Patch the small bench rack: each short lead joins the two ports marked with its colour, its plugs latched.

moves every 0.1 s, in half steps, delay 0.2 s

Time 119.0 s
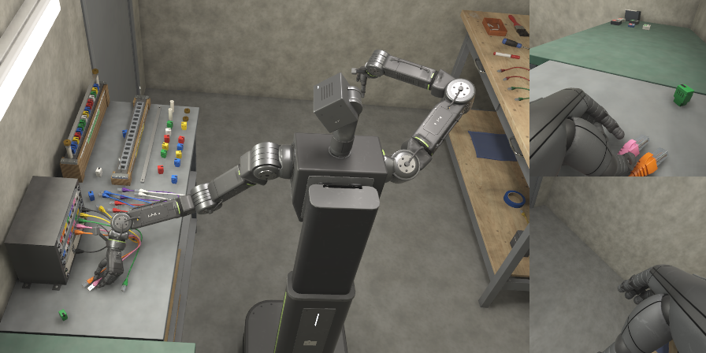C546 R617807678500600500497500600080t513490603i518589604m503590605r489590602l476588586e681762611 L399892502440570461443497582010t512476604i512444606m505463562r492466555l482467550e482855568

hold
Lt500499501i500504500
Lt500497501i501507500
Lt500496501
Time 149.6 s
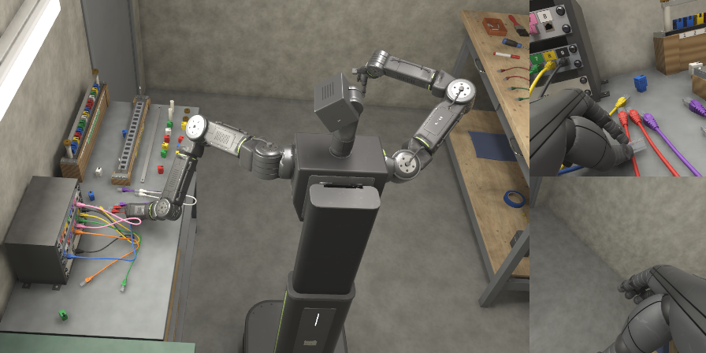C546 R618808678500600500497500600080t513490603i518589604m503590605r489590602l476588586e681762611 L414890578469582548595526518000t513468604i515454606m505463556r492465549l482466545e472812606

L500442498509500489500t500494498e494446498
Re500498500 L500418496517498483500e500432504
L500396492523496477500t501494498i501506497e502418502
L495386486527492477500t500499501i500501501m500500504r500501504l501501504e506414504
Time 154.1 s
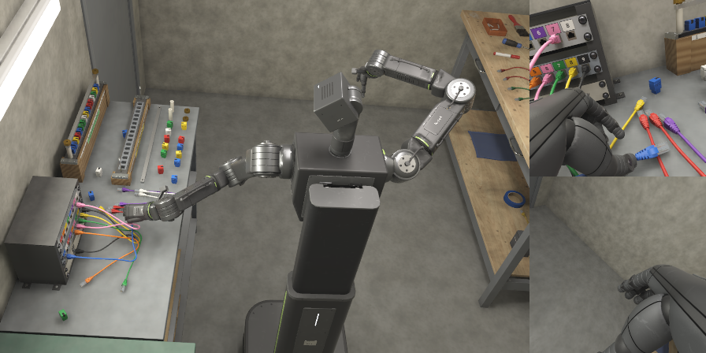C546 R617807678500600500497500600080t513490603i518589604m503590605r489590602l476588586e681762611 L416883569474585546596520518011t512477604i513445606m505463563r492466556l483467550e506856598

L502500500
hold
hold
hold
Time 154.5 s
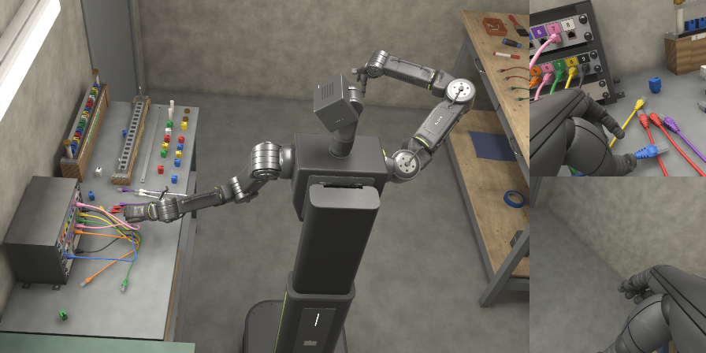C546 R617807678500600500497500600080t513490603i518589604m503590605r489590602l476588586e681762611 L416883570474585547596520518011t512477604i513445606m505463563r492466556l483467550e512863589

L498506504
L493516514500500498500
L489526525
L487530529502500496500
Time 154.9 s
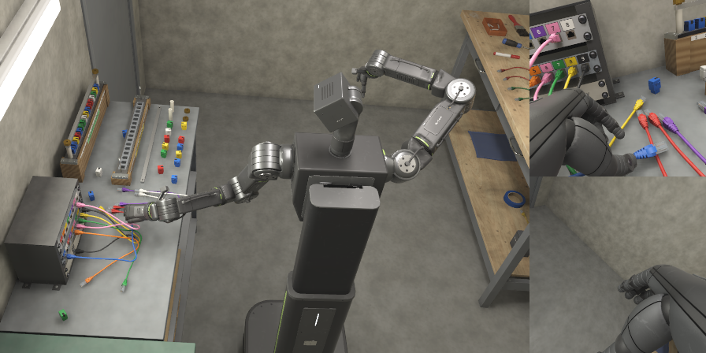C546 R617807678500600500497500600080t513490603i518589604m503590605r489590602l476588586e681762611 L416884570474584547596520518011t512477604i513445606m505463563r492466556l483467550e512863589

L487530527
L489526523
L493522516
L495518510
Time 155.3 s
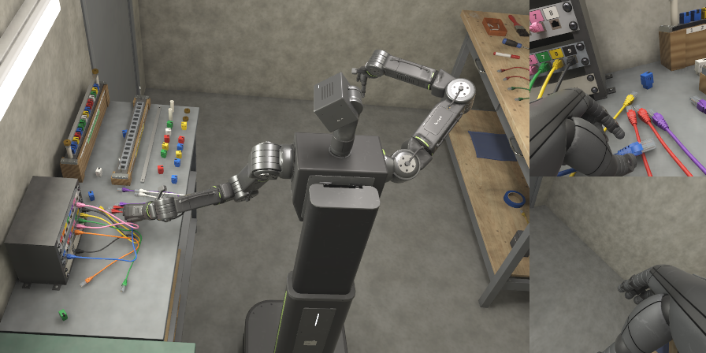C546 R617808678500600500497500600080t513490603i518589604m503590605r489590602l476588586e681762611 L414888575476585548597518518011t512477604i513445606m505463563r492466556l483467550e512862590

L496512506
hold
L500502500
Lt500498500i500503500
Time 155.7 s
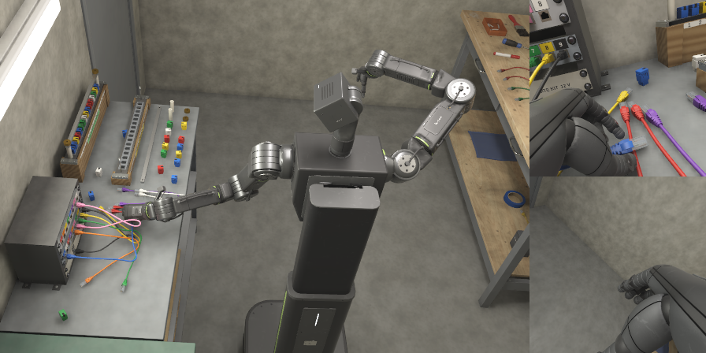C546 R617807678500600500497500600080t513490603i518589604m503590605r489590602l476588586e681762611 L413891577476585548597518518011t512477604i513445606m505463563r492466556l483467550e512862591

Lt500496500i500506500
hold
Lt500496500i501506500
Lt501500500i500503499
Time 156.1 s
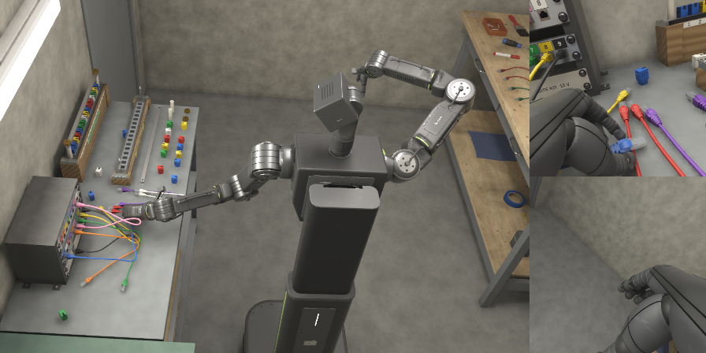C546 R617807678500600500497500600080t513490603i518589604m503590605r489590602l476588586e681762611 L413891577476585548597518518008t512476604i513447606m505463563r492466556l483467550e512862591

Lt501497499i501506498m500500498r500500498l500500499
L500500498500500498500i501505498m500500497l500500498
L494500496503496486500t500494499i501505499r500500497
L488500495507494472500m500500497l500500498
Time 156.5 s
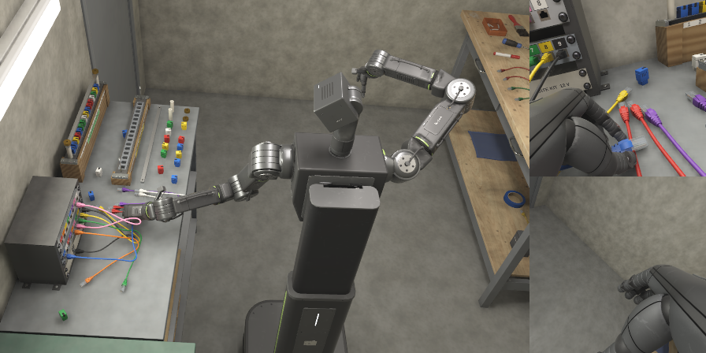C546 R617807678500600500497500600080t513490603i518589604m503590605r489590602l476588586e681762611 L413891577476585548597518518006t513475604i513451605m505463562r492466555l482467550e512862591

L482498495508492462500r500500498
L480500493510492455500m500500498r500499498l500499498
L478500493510492453500
L479500491510492457500
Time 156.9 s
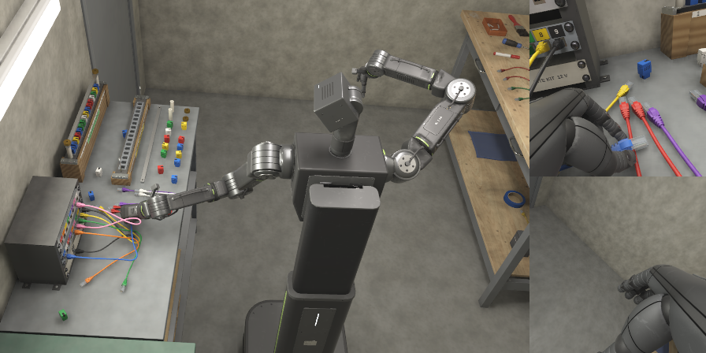C546 R617807678500600500497500600080t513490603i518589604m503590605r489590602l476588586e681762611 L411892577487586550598503521005t513474604i513451606m505463558r492466552l482467548e507860591

L488498495505496480500
L496498496498500504500
L502500498493504524500
L504500498492506532500
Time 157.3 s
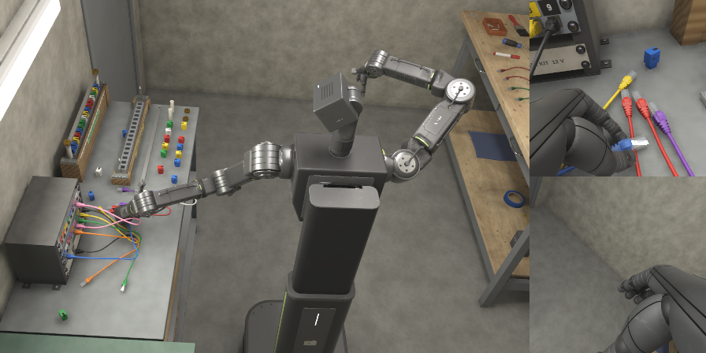C546 R617807678500600500497500600080t513490603i518589604m503590605r489590602l476588586e681762611 L409892576501585553596483524005t513474605i513451606m505463558r492466551l482466546e497856590

L504500498495504526500
hold
hold
hold
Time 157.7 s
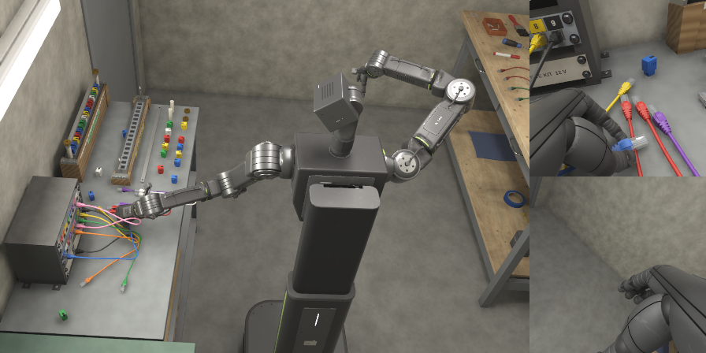C546 R618808678500600500497500600080t513490603i518589604m503590605r489590602l476588586e681762611 L409892576490586550598498522004t513474604i513451606m505463558r492466551l482466546e502859590

hold
hold
Lt500493498i501507498e496494508
Lt501486496i502513495m500500499e480470535
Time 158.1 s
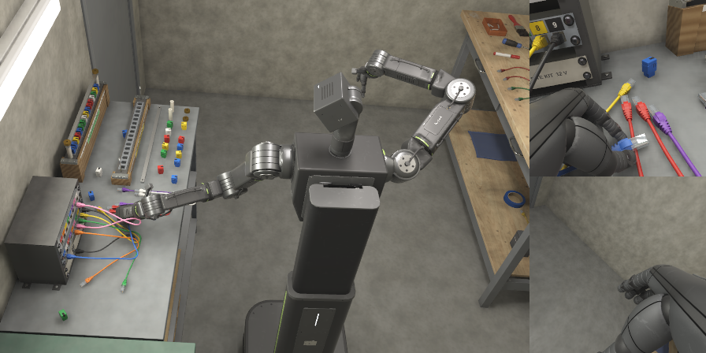C546 R617807678500600500497500600080t513490603i518589604m503590605r489590602l476588586e681762611 L409892576489586550598500522004t513474604i513451606m505463558r492466551l482466546e503859590

Lt502479492i504520491m500500498r499499498l500499499e461442562
Lt502478491i504522489m500500497l500500498e444416579
Lr500500498l500500498e432398578
Lt501478491i504522490m500500498r500499498l500499498e425386566
